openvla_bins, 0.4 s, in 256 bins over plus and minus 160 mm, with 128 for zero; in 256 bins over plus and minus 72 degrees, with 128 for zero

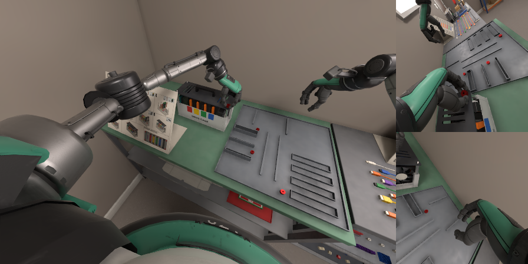R 436 -108 522, 2 65 76, 2 -76 65, 28, tips 15 25 124, 24 68 125, 7 68 125, -10 40 66, -21 39 60. L 143 -126 609, 1 63 78, -98 -17 15, 10, tips 15 -31 124, 24 -55 126, 6 -56 124, -10 -42 56, -22 -42 51. Base. Head 17 49. Camera 570, -1 -64 -77

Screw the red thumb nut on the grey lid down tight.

128 128 128 128 128 128 73 128 128 128 128 128 128 128 128 128 128 128 128 128 128 128 126 126 128 127 109 107 31 129 137 130 130 120 131 128 123 130 128 128 128 128 128 128 128 128 128 128 128
